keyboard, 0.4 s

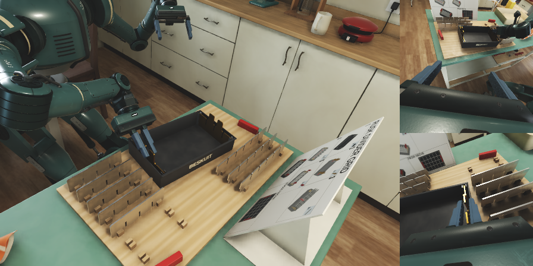R -75 547 563, 53 57 -63, -76 0 -65, 14. L -46 404 1064, 28 56 -78, -94 0 -34, 110. Base. Camera 633, 8 63 77, 99 -12 0

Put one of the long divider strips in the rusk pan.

R> r10 z2
